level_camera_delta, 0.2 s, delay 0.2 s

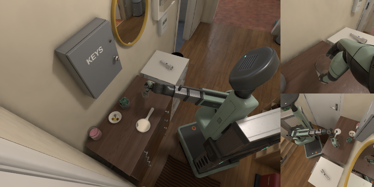R -59 971 721, -50 86 5, 10 0 100, 62, tips 15 8 124, 21 86 126, 4 85 126, -12 79 122. Camera 1096, -8 81 57, 99 10 0

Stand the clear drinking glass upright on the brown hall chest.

R505531508500501500485t501516499i500490500m500493499r500500500
